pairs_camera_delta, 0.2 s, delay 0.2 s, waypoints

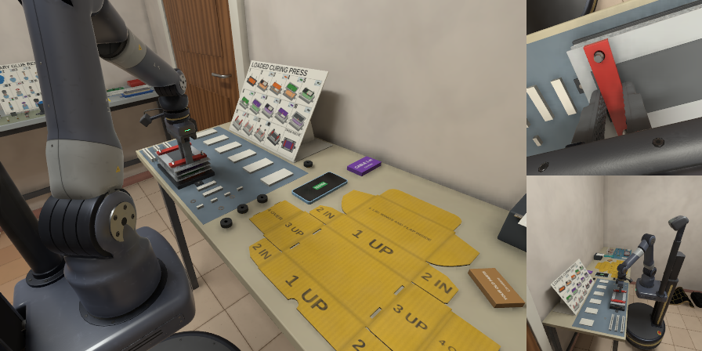R -232 -53 848, 6 85 52, -60 -39 70, 21. Base. Camera 445, -7 -86 -51

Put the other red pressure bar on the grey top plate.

position x=-1 y=+2 z=-1 rotation rx=-0.3 ry=+0.1 rz=+0.7 grip=-6 | base forward=-1 left=+0 turn_left=+0.0
